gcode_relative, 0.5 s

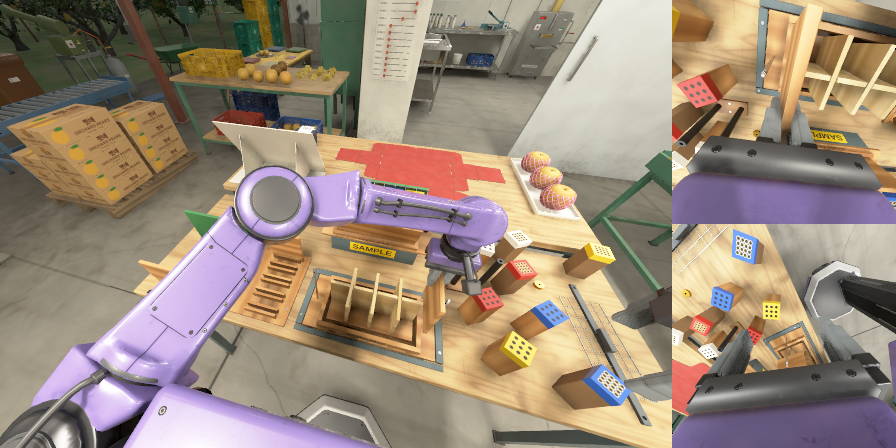R 307 -380 321, 0 1 -100, -94 35 0, 94. L 448 -158 188, 0 0 -100, 5 100 0, 14. Base. Head 13 47. Camera 128 17 677, 67 15 -73, 22 -98 0

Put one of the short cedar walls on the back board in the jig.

T2 G91 G1 X0.1 Y0.0 Z-26.1 A0.0 B0.0 C0.0 S0.4
